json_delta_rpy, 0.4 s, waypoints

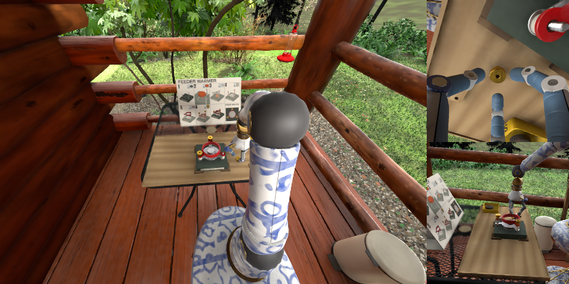R 446 -77 789, 1 0 -100, 100 -8 1, 39, tips 0 -28 146, 24 13 146, -24 13 146. Camera 19 136 1379, 67 -12 -73, -18 -98 0

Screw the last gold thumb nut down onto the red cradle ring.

{"arm": {"position": {"x": 0.8, "y": 0.1, "z": -14.9}, "rotation": {"roll": 0.0, "pitch": -0.1, "yaw": -0.2}, "thumb": {"thumb_x": 0.0, "thumb_y": 0.0, "thumb_z": -0.1}, "index": {"index_x": 0.1, "index_y": 0.1, "index_z": 0.0}, "middle": {"middle_x": -0.1, "middle_y": 0.1, "middle_z": -0.1}}}
